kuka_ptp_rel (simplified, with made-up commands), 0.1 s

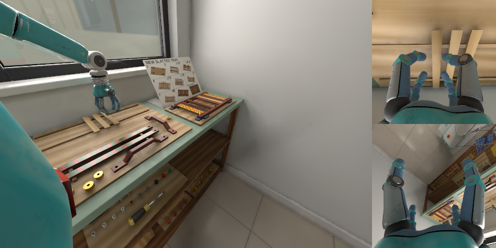R joints 92 30 -51 85 94 -113 -14, 444 -61 394, 0 0 -100, 0 100 0, 126, tips 0 -73 123, 72 0 123, 0 72 123, -72 0 123. L joints 15 90 -46 71 -78 61 -153, 304 697 71, -1 0 -100, -71 -71 1, 46, tips 0 30 123, 30 0 123, 0 -30 124, -30 0 124. Torso joints 535. Base. Head 42 32. Camera 142 60 331, 63 57 -53, 67 -74 0

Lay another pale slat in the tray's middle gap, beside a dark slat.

R: PTP_REL {A1 0.00, A2 0.02, A3 0.01, A4 0.08, A5 0.02, A6 -0.01, A7 0.06}
L: PTP_REL {A1 -0.12, A2 -0.44, A3 -0.15, A4 -0.27, A5 -0.18, A6 -0.38, A7 -0.07}
L: GRIP(46.5)
